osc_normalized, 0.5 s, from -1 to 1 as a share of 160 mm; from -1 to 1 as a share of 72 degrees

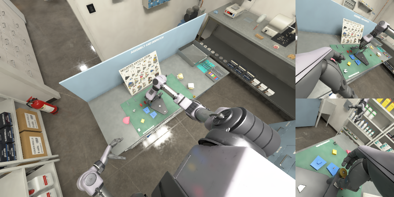R 405 -319 147, 1 3 -100, 4 100 3, 36, tips 14 21 124, 23 72 125, 5 72 125, -11 40 66, -27 37 59. L 297 93 244, -50 -67 -55, -86 47 21, 96, tips 15 12 123, 26 -105 124, 5 -106 125, -16 -106 122, -40 -102 103. Base. Head -48 66. Camera 200 -44 962, 27 -30 -91, -74 -67 0

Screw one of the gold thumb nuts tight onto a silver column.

[0.000, -0.004, -0.010, 0.004, -0.001, 0.285, 0.25, 0.000, 0.000, 0.000, 0.000, 0.000, 0.000, 0.000, 0.000, 0.000, 0.000, 0.000, 0.000, 0.000, 0.000, 0.000, 0.000, 0.000, 0.000, 0.000, 0.000, 0.000, -1.00, 0.000, 0.000, 0.000, 0.000, 0.000, 0.000, 0.000, 0.000, 0.000, 0.000, 0.000, 0.000, 0.000, 0.000, 0.000, 0.000, 0.000, 0.000, 0.000, 0.000]
